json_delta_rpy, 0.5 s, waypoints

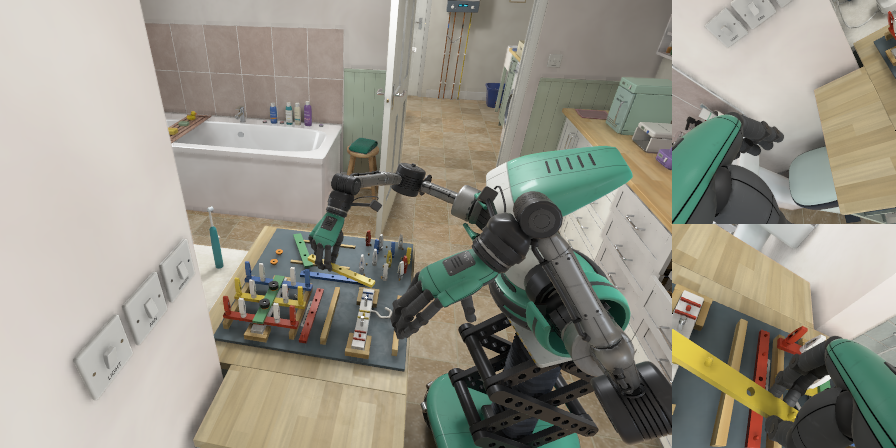R 603 -96 141, 1 -1 -100, 58 81 0, 14, tips 15 32 124, 23 61 125, 5 61 125, -10 43 56, -22 42 51. L 472 346 365, 0 0 -100, -100 0 0, 96, tips 15 12 123, 21 -106 124, 4 -106 125, -13 -107 122, -28 -104 102. Base. Camera 671 795 831, -8 -84 -53, -100 9 1

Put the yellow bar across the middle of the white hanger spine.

{"right": {"position": {"x": -44.9, "y": 82.4, "z": -41.0}, "rotation": {"roll": 0.1, "pitch": 0.1, "yaw": 17.3}, "grip": 0.00, "thumb": {"thumb_x": 2.4, "thumb_y": 26.0, "thumb_z": -10.1}, "index": {"index_x": -2.0, "index_y": -13.2, "index_z": -5.0}, "middle": {"middle_x": -0.2, "middle_y": -13.0, "middle_z": -5.9}, "ring": {"ring_x": -0.1, "ring_y": -0.6, "ring_z": 0.2}, "little": {"little_x": 0.6, "little_y": -0.8, "little_z": 0.4}}, "left": {"position": {"x": -0.1, "y": 0.2, "z": 0.1}}}
